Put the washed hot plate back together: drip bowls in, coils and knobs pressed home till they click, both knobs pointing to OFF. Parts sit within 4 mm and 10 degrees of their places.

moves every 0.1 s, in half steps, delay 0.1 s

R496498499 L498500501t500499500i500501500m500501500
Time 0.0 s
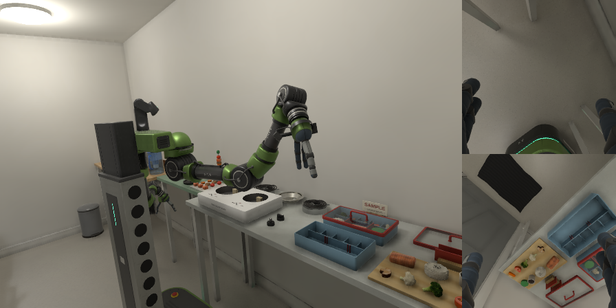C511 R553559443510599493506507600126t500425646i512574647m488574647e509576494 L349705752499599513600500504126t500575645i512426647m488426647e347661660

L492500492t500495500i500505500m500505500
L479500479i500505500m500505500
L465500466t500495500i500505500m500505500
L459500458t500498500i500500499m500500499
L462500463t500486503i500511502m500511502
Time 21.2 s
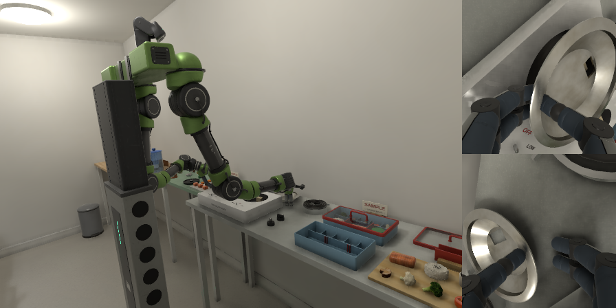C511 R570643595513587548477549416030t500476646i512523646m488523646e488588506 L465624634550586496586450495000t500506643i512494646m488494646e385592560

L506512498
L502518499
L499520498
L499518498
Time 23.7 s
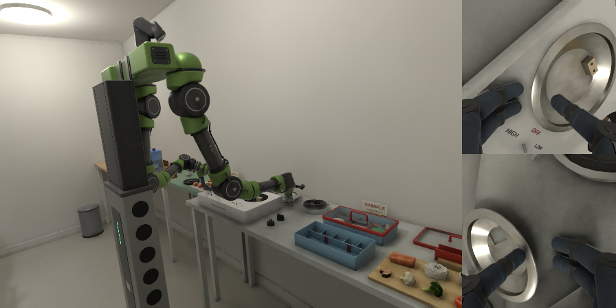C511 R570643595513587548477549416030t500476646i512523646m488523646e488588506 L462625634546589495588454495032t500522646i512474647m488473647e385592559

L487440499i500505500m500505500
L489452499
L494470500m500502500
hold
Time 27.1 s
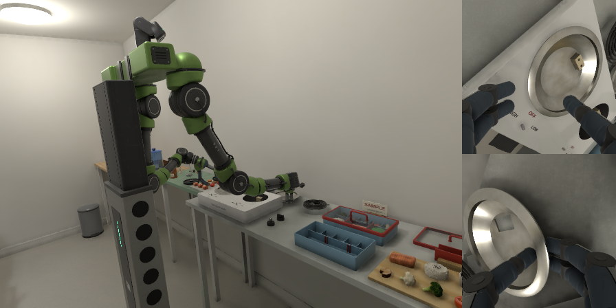C511 R569643600504587550495550414006t500490646i512512646m488512646e495585511 L460616634546589495588454495055t500537646i512465647m488464647e386592560

R498494499t500501499i500495500m500495500 L502496499
R498476499500498500500t500510495i500494497m500493497 L520480505503502503500
R495454497500496500500t500527482i500480489m500480489 L547466512509504504500
R487420491498488501500t500540468i500470480m500469480 L583466522519506503500
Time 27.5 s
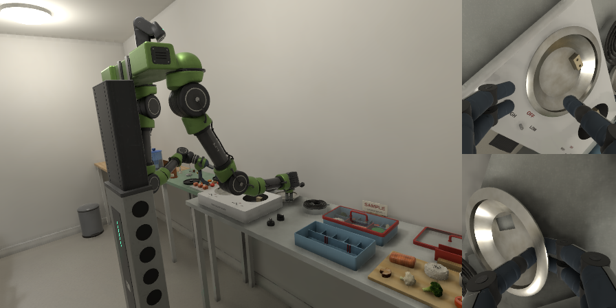C511 R568641600504587550495550413000t500493645i512509646m488508646e494585511 L462614635545589496589455494055t500537646i512465647m488464647e386593562

R474398482496478501500t500541464i500466478m500466477 L612476529529506498500
R453390467496470499500t500540466 L632488533532506495500
R432400451494464500500t500539467 L641494537532506495500
R409430434494462500500 L644496538528508504500
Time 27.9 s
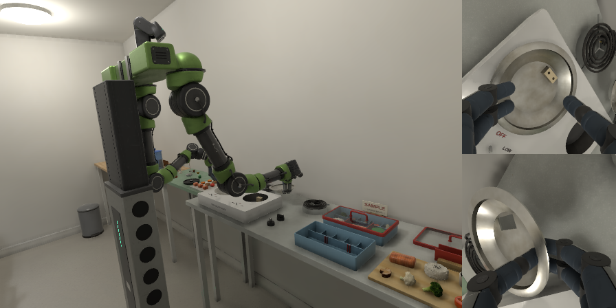C511 R563625597497588548507548412000t500495644i512508645m488508646e492586508 L481611641546589508588456484055t500537646i512465647m488464647e390594573

R391458425492460500500 L646500540525510514500
R381482417492462500500 L646512540521510521500
R379494416494462500500 L644528538516510527500
R386502422494464500500 L638548538508510537500
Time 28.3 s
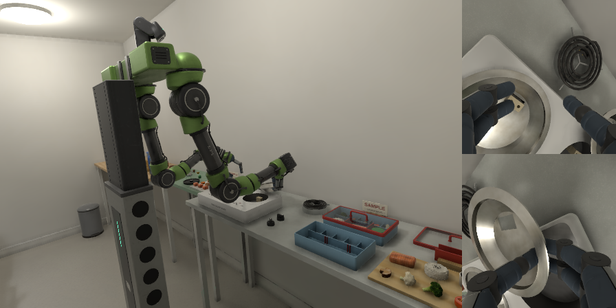C511 R548620586490590543523544413000t500495644i512508645m488508646e485589504 L501612647539591516590465475055t500537646i512465647m488464647e401593584

R397510429494464500500 L631564536503510549500
R420518446496470499500 L621576532499510556500
R444522462498478499500 L610578529499510556500
R469518478498488501500 L583570520499508542500
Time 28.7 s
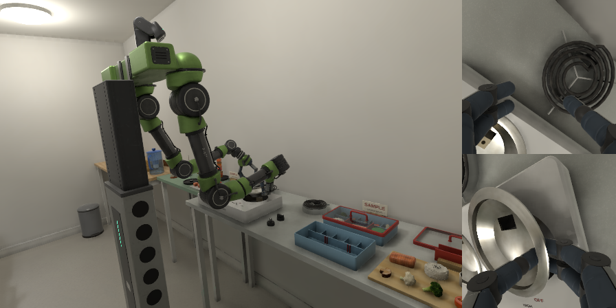C511 R532622576483591538539541418000t500495644i512508645m488508646e475592497 L522623652516597516595490470055t500537646i512465647m488464647e423586598

L554558514501506527500
L526538505
hold
R496498499 L500506500
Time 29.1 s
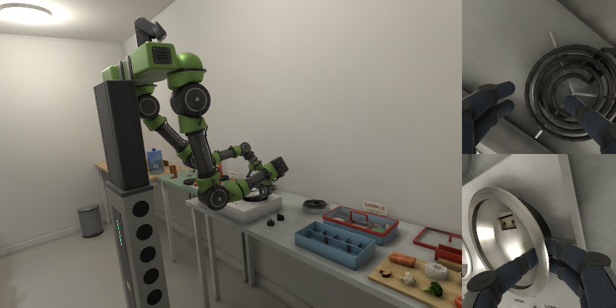C511 R530624574482591537542541419000t500495644i512508645m488508646e473593496 L531632655501599516594505467055t500537646i512465647m488464647e440575605

hold
hold
hold
hold
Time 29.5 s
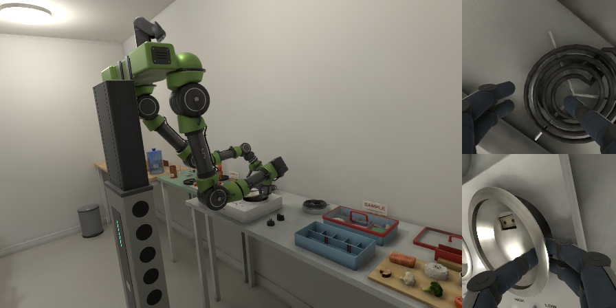C511 R530624574482591536542541419000t500495644i512508645m488508646e473593496 L531632655501599516594505467055t500537646i512465647m488464647e440575605

hold
R498504501505500503500
R496508501510498506500t500538468i500466478m500466477
R498514501
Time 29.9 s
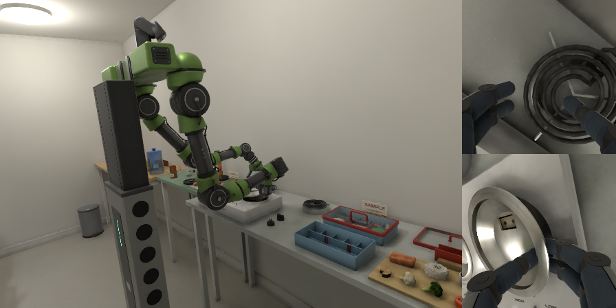C511 R530624574481590538541543420000t500495644i512508645m488508646e473593496 L531632655501599516594505467055t500537646i512465647m488464647e440575605

R498518501
R498520501
R498520499
hold
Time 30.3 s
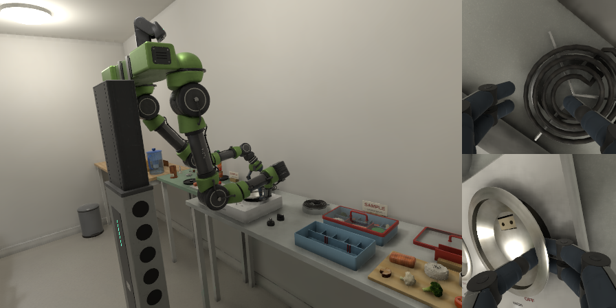C511 R530627574479589540541545421000t500495644i512508645m488508646e473593496 L531632655501599516594505467055t500537646i512465647m488464647e440575605

R498506499
hold
hold
hold
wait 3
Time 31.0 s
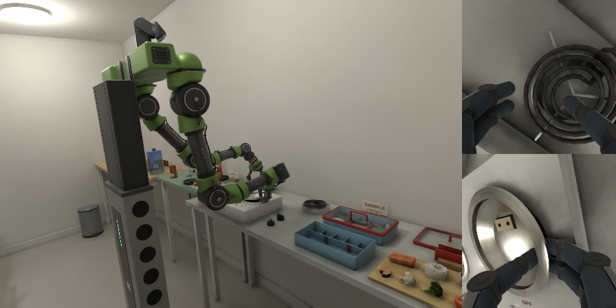C511 R529629574479589540541545421000t500495644i512508645m488508646e473593495 L531632655501599516594505467055t500537646i512465647m488464647e440575605

R496500501
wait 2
R496498499t500531479i500473485m500473484
Rt500511495i500490496m500490496
R498496499t500499500i500501500m500501500
R498496499t500498500i500502500m500502500
R499494498t500497500i500503500m500503500
R501494496t500497499i500504500m500504500
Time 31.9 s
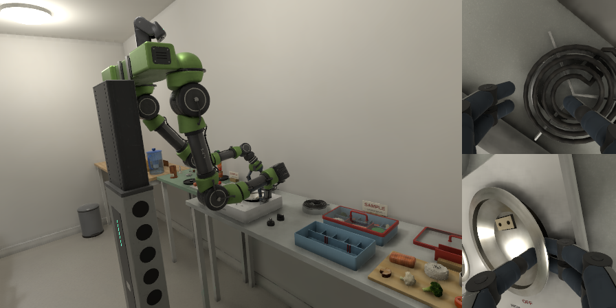C511 R529628574479589540541545421001t500492645i512510646m488510646e473593495 L531632655501599516594505467055t500537646i512465647m488464647e440575605

R502494493t500487500i500512500m500512500
R504494491m500513500
R503494489t500490501i500509500m500513500
R504494486i500507501m500510501
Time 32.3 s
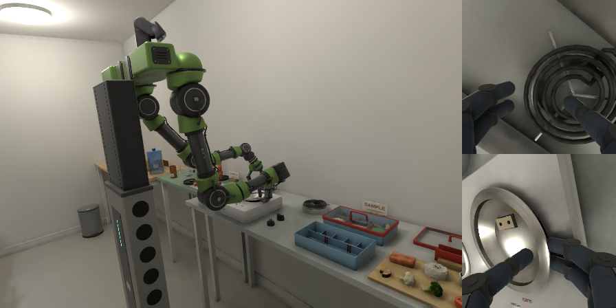C511 R530627573479589540541545421018t500482644i512518645m488518645e473593495 L531632655501599516594505467055t500537646i512465647m488464647e440575605

R506490484i500506502m500508502
R507486481
R507474481
R507462481i500498500m500500501
